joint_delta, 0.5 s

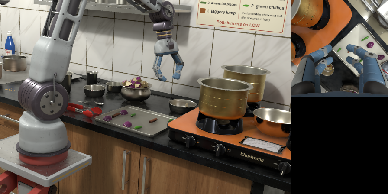R joints 18 12 103 -14 61 -147, 768 -208 210, 0 -23 -97, -71 69 -16, 36, tips 18 -26 147, 18 26 146, -18 26 146, -18 -26 146. Torso joints 336. Camera -476 -845 509, 83 49 -27, 53 -85 6

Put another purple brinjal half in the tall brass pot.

R427481654467471557500i500500500m500500500r500500500
